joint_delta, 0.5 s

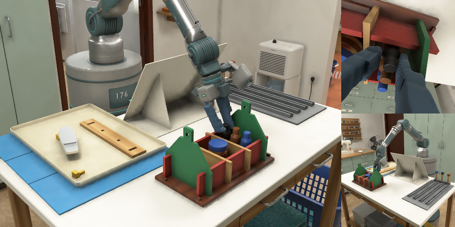R joints 2 50 83 18 27 -21, 764 5 964, 37 12 -92, -9 99 10, 28. Torso joints 264. Base. Camera 1523 -845 1513, -71 57 -41, 63 78 -1

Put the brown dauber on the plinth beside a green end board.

R496439493471569536514 B500500500
